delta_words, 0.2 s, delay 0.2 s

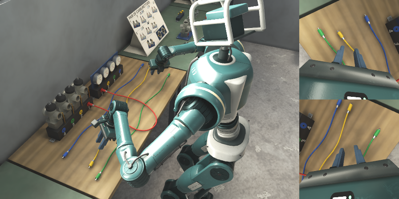R 40 942 1397, -21 88 42, 94 7 32, 30. L -213 942 833, -44 89 -13, -39 -6 92, 30. Base. Camera 1023, 0 64 77, 100 -1 0

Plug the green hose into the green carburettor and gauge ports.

R right 71 down 22 away 49 tipaway 1 cw 16 tipright 2 L right 10 down 22 near 88 tipnear 3 ccw 16 tipright 1 B500500500
